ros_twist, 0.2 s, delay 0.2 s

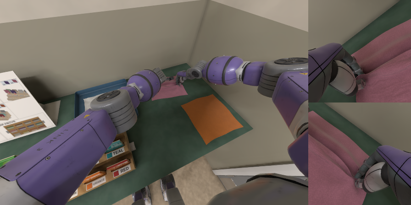R 601 -327 15, -1 0 -100, 99 11 -1, 0, tips 15 49 123, 21 62 125, 4 64 124, -13 58 121. L 611 -135 14, 0 0 -100, -99 -11 0, 0, tips 17 -43 121, 21 -57 124, 4 -58 124, -12 -57 122. Base. Head -15 55. Camera 140 -18 541, 56 -15 -82, -26 -97 0

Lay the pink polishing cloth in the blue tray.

right_twist: {linear: {x: 0.000, y: 0.000, z: 0.000}, angular: {x: 0.00, y: 0.00, z: 0.00}}
right_gripper: {position: 0.000}
right_thumb: {thumb_x: 0.000, thumb_y: 0.000, thumb_z: 0.000}
right_index: {index_x: 0.000, index_y: 0.000, index_z: 0.000}
right_middle: {middle_x: 0.000, middle_y: 0.000, middle_z: 0.000}
right_ring: {ring_x: 0.000, ring_y: 0.000, ring_z: 0.000}
left_twist: {linear: {x: 0.002, y: 0.002, z: 0.001}, angular: {x: 0.00, y: 0.00, z: 0.00}}
left_gripper: {position: 0.000}
left_thumb: {thumb_x: 0.001, thumb_y: -0.006, thumb_z: -0.001}
left_index: {index_x: 0.000, index_y: 0.008, index_z: 0.000}
left_middle: {middle_x: -0.001, middle_y: 0.007, middle_z: 0.002}
left_ring: {ring_x: 0.000, ring_y: 0.007, ring_z: 0.000}
cmd_vel: {linear: {x: 0.000, y: 0.000}, angular: {z: 0.00}}
head: {pan: 0.00, tilt: 0.00}
